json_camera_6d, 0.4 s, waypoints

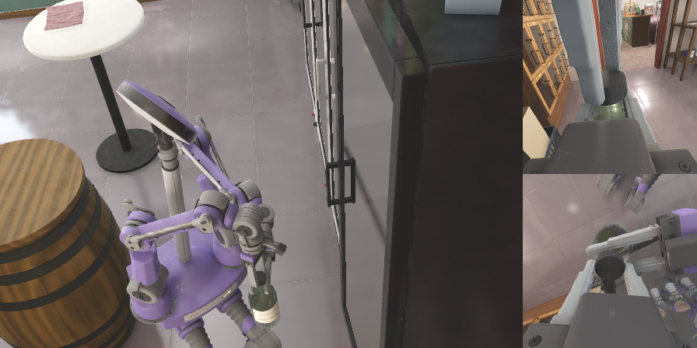R -7 291 1730, 11 72 69, 45 -65 61, 39. L -6 331 1745, -5 81 -58, -99 3 12, 32. Camera 2464, -11 -72 -69
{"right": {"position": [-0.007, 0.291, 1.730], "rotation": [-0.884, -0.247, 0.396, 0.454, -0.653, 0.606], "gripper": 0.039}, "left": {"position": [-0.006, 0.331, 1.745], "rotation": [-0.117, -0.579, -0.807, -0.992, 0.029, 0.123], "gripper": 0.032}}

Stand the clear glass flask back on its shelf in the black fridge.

{"right": {"position": [-0.008, 0.289, 1.729], "rotation": [-0.885, -0.252, 0.391, 0.454, -0.655, 0.604], "gripper": 0.000}, "left": {"position": [-0.006, 0.330, 1.743], "rotation": [-0.116, -0.577, -0.809, -0.992, 0.028, 0.122], "gripper": 0.000}}
